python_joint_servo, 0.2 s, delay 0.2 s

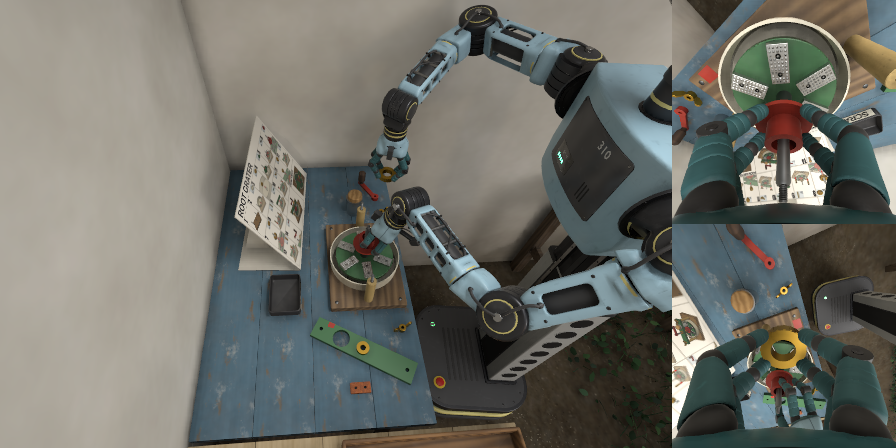R joints 89 58 -106 110 83 -74 -114, 440 -239 221, 0 0 -100, -98 22 0, 29, tips 19 -23 130, 19 22 129, -19 22 130, -19 -23 130. L joints 36 4 -62 82 23 -80 -57, 474 -60 123, 29 -15 -95, 46 89 0, 32, tips 19 24 131, 19 -24 131, -19 -26 131, -19 26 131. Torso joints 877. Base. Camera 568 529 959, 1 -61 -79, -100 -5 2
right.servo_j([1.555, 1.011, -1.856, 1.921, 1.456, -1.291, -1.994])
right.gripper.move(0.029)
right.move_thumb(0.019, -0.023, 0.130)
right.move_index(0.019, 0.022, 0.129)
right.move_middle(-0.019, 0.022, 0.130)
right.move_ring(-0.019, -0.023, 0.130)
left.servo_j([0.625, 0.071, -1.082, 1.423, 0.400, -1.393, -0.997])
left.gripper.move(0.032)
left.move_thumb(0.019, 0.024, 0.131)
left.move_index(0.019, -0.024, 0.131)
left.move_middle(-0.019, -0.026, 0.131)
left.move_ring(-0.019, 0.026, 0.131)
torso.move(0.877)
base.move(0.000, 0.000, 0.000)

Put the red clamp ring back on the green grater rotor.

right.servo_j([1.556, 1.012, -1.856, 1.922, 1.457, -1.292, -1.994])
right.gripper.move(0.015)
right.move_thumb(0.018, -0.005, 0.123)
right.move_index(0.021, -0.009, 0.113)
right.move_middle(-0.017, -0.009, 0.115)
right.move_ring(-0.017, 0.009, 0.114)
left.servo_j([0.616, 0.067, -1.090, 1.394, 0.391, -1.359, -0.999])
left.move_index(0.019, -0.025, 0.131)
left.move_middle(-0.019, 0.007, 0.118)
left.move_ring(-0.019, -0.007, 0.117)
